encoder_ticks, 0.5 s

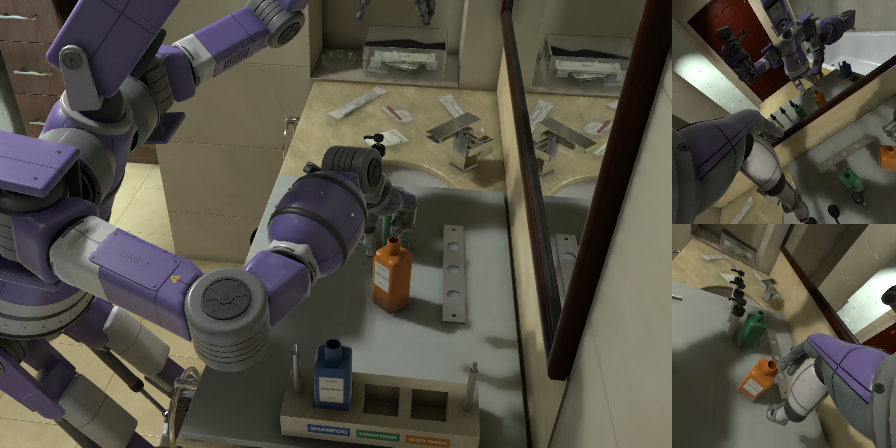R joints 108 25 -77 100 72 -65 19, 516 59 207, 0 0 -100, 56 83 0, 56, tips 15 11 125, 24 82 126, 7 83 126, -10 41 66. L joints 124 56 -38 92 73 -115 24, 493 343 486, 0 0 -100, -100 0 0, 96, tips 15 12 123, 21 -106 124, 4 -106 125, -13 -107 122. Torso joints 412. Base. Camera 570 -843 921, -12 79 -60, 99 15 0
3279,2332,1176,3185,2864,1305,2264,56,15,11,125,24,82,126,7,83,126,-10,41,66,3457,2687,1614,3094,2875,742,2324,96,15,12,123,21,-106,124,4,-106,125,-13,-107,122,412,0,0,2048

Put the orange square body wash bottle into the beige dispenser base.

3295,2210,1145,3135,2701,1229,2557,56,15,11,125,24,82,126,6,83,126,-10,41,66,3458,2686,1614,3094,2875,741,2324,96,15,12,123,21,-106,124,4,-106,125,-13,-107,122,412,0,0,2048
